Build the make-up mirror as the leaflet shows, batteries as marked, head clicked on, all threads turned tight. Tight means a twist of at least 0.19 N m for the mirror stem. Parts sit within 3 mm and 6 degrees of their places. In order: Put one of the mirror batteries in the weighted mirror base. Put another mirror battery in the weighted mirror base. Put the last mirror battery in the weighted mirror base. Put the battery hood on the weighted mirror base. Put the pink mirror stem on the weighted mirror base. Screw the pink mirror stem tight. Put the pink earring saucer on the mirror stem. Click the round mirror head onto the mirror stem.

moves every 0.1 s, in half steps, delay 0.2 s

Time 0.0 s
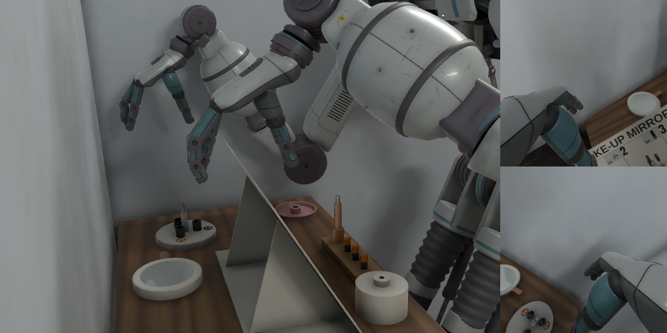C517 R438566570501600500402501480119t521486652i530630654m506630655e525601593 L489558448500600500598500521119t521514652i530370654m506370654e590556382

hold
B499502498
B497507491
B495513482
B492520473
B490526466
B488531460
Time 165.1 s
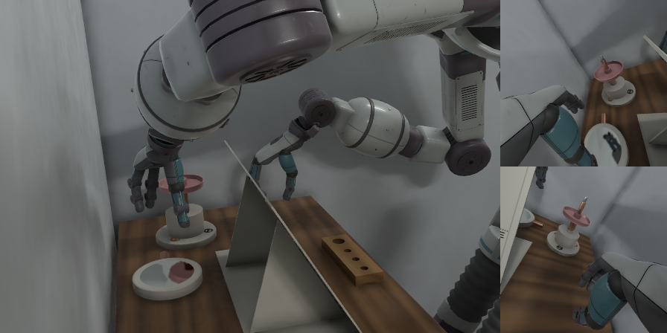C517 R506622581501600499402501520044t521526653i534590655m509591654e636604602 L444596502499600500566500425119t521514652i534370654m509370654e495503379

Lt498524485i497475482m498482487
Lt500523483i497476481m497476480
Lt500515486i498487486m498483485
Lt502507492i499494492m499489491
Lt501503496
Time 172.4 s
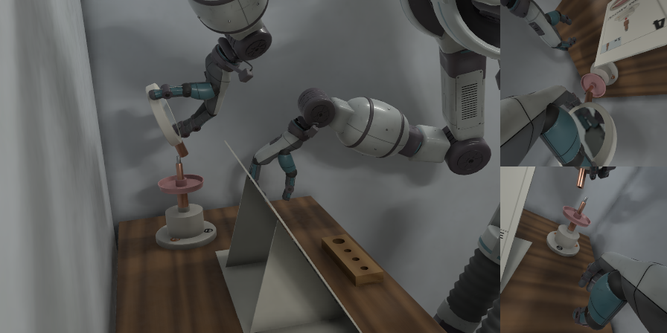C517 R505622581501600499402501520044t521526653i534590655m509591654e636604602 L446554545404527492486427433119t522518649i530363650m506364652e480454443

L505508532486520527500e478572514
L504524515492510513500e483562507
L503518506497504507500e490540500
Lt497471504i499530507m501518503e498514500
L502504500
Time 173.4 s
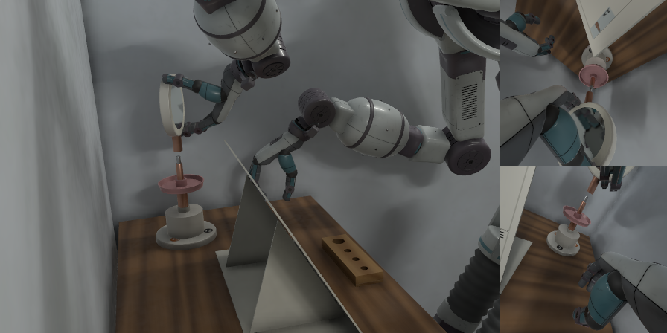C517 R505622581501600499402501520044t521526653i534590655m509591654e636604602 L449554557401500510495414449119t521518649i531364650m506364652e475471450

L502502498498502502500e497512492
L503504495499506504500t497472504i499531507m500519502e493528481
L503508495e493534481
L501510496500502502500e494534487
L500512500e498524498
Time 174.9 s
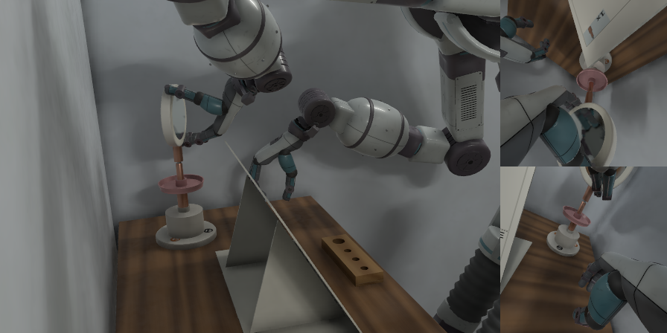C517 R505622581501600499402501520044t521526653i534590655m509591654e635605602 L449560557401498513495414450119t520520649i530365651m506365652e472481447

Lt501472504i499529506
hold
hold
L498518498t502466505i499532506m501519502
L498526500t502465505i499533506
L498526500t502457505i500530506m501517502
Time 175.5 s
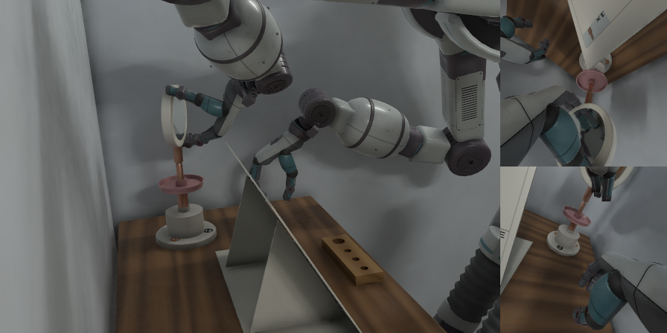C517 R506622581501600499402501520044t521526653i534590655m509591654e636605602 L449561557401497513496414450119t519521649i530366651m505366653e472482448

L498522500
hold
hold
hold
L498520498
hold
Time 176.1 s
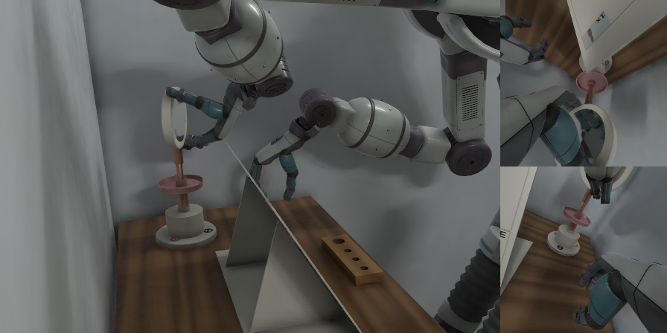C517 R506622581501600499402501520044t521526653i534590655m509591654e636604602 L449562557401497513496414450119t518523648i529368652m505368653e472484448

L498512498
L498502500
L498494500
L498488500
L498488500
L500492500t499460504i498533507m500520502
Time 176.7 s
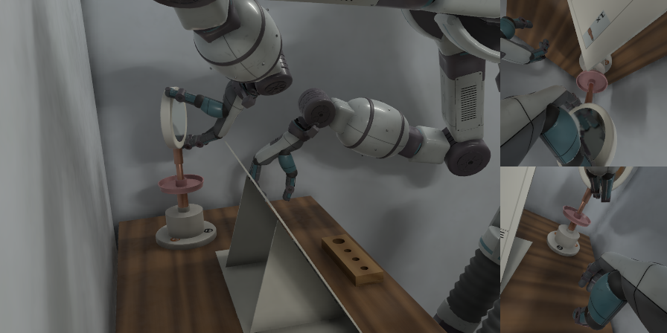C517 R505622581501600499402501520044t521526653i534590655m509591654e635605602 L449561557401498513495414450119t521520649i530365651m506365652e472483447

hold
Lt497463503i498536507
hold
hold
L502500500
L502502500t496464503m500523503e501496506
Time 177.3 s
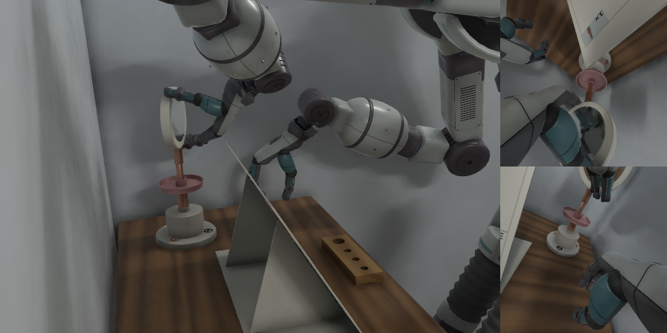C517 R505622581501600499402501520044t521526653i534590655m509591654e635605602 L449561557401498513495413450119t523516650i531362649m506362652e472482447

Le501496504
L500502500
L500502500t495464504i499537508
hold
hold
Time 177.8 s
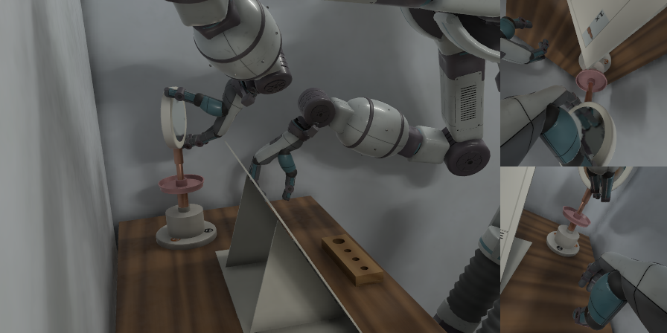C517 R505622581501600499402501520044t521526653i534590655m509591654e635605602 L449561557401498513496413450119t522517650i531363650m506363652e472482448

L500500500
L500500500t497473504i499527506m500516502
Lt499491502i500509503m500505501
L500500500498500500500t501500500i500499500m500499500
L502500500496500501500t500501500i500499500
Lt500501499m500500499
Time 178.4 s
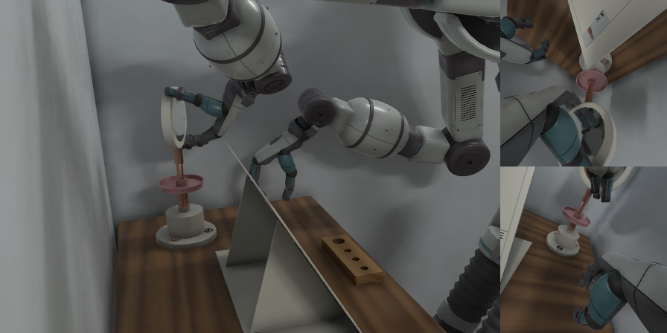C517 R505622581501600499402501520044t521526653i534590655m509591654e635605602 L449561557401498513495414450119t520519649i531363650m506363652e472482448

Li500501500m500500499
Lt499502498i500499498m500497497
Lt499506496i500495495m500494495
Lt502510493i499492492m500492493
Lt504511494i499490492m500491493
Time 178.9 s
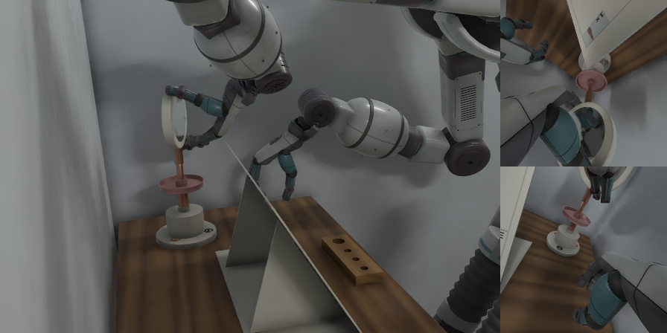C517 R505622581501600499402501520044t521526653i534590655m509591654e635605602 L449561557401498513495413451119t521522647i531360648m506360650e472481448

Rt500496500i500504500m500504500 L520500497t499510493i499490492m500491492
Rt500493500i500508500m500507500 L545502493502500500500t498508492i500493494m500492493e498522500
Rt500490500i500510500m500510500 L564502492t498504495i500496497e495550493
Rt500489500i500511500m500510500 L567502489e496548499
Rt500488500i500511500m500511500 L563500490t501500499e498526512
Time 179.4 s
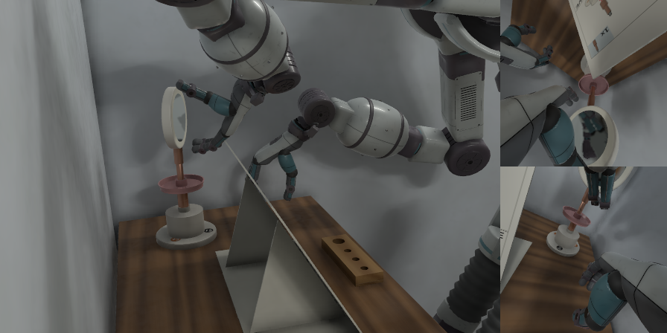C517 R505622581501600499402501520054t521521653i534596655m509596654e635605602 L455561556401498513495413451119t520537637i530347637m506347638e472483448

L556500493e499512520
L538502498e499508516
L516500499e501504508
Le500500502
hold
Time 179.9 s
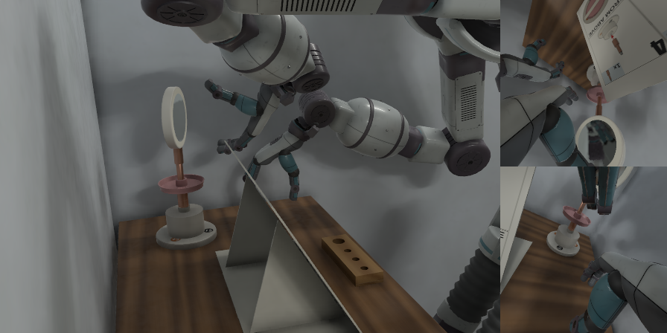C517 R505622581501600499402501520080t521508653i534608655m509608654e635605602 L469562554401498513495413451119t521538635i530346636m506346637e471490450

hold
hold
hold
hold
hold
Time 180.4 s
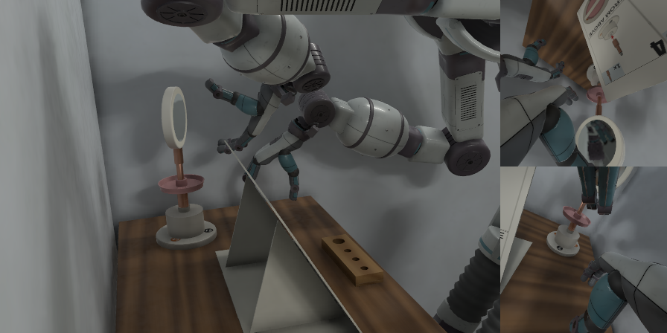C517 R505622581501600499402501520080t521508653i534608655m509608654e635605602 L469562554401498513495413451119t521538635i530346636m506346637e471490451

hold
hold
hold
hold
hold
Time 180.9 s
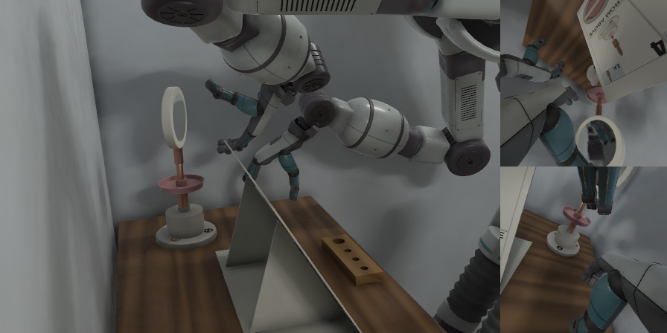C517 R505622581501600499402501520080t521508653i534608655m509608654e635605602 L469562554401498513495413451119t521538635i530346636m506346637e471490451

hold
hold
hold
hold
hold
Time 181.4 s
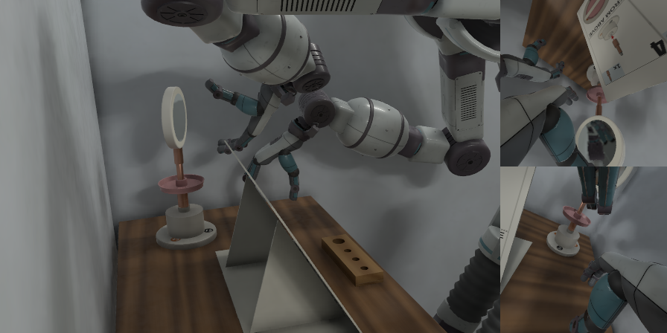C517 R505622581501600499402501520080t521508653i534608655m509608654e635605602 L469562554401498513495413451119t521538635i530346636m506346637e471490451

done
